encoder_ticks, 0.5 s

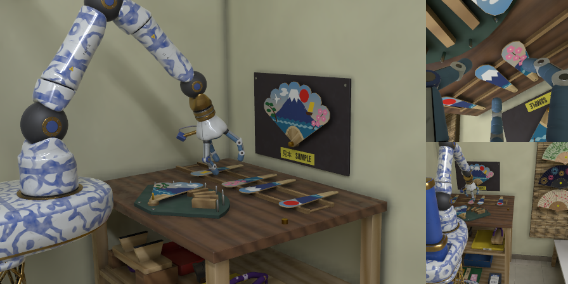R joints 0 25 -8 114 13 19 -38, 563 -48 99, 37 -2 -93, 88 34 34, 81, tips 0 -48 147, 42 24 146, -42 24 147. Torso joints 524. Base. Camera -391 -1358 473, 56 80 -19, 82 -58 -3
2044,2334,1961,3350,2201,2270,1621,81,0,-48,147,42,24,146,-42,24,147,524,0,0,2048

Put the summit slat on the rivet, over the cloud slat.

2153,2493,2071,3071,2030,2546,1226,81,0,-48,147,42,24,146,-42,24,147,523,0,0,2048
